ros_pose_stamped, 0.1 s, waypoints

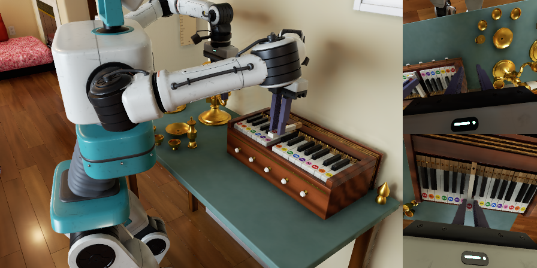R 504 -66 166, -6 -2 -100, 30 -95 0, 20. L 400 150 209, 0 0 -100, -28 96 0, 40. Base. Camera 27 -876 658, 25 84 -48, 96 -29 -2
right_pose: {position: {x: 0.5044, y: -0.0664, z: 0.1662}, orientation: {x: 0.988, y: 0.150, z: -0.032, w: 0.004}}
right_gripper: {position: 0.0205}
left_pose: {position: {x: 0.4003, y: 0.1501, z: 0.2094}, orientation: {x: -0.144, y: 0.990, z: 0.000, w: 0.001}}
left_gripper: {position: 0.0397}
base: {forward: 0.0000, left: 0.0000, turn_left: 0.000}

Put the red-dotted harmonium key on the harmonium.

right_pose: {position: {x: 0.5043, y: -0.0665, z: 0.1642}, orientation: {x: 0.988, y: 0.150, z: -0.030, w: 0.004}}
right_gripper: {position: 0.0005}
left_pose: {position: {x: 0.4005, y: 0.1497, z: 0.2094}, orientation: {x: -0.144, y: 0.990, z: -0.001, w: 0.003}}
base: {forward: -0.0004, left: 0.0000, turn_left: 0.000}
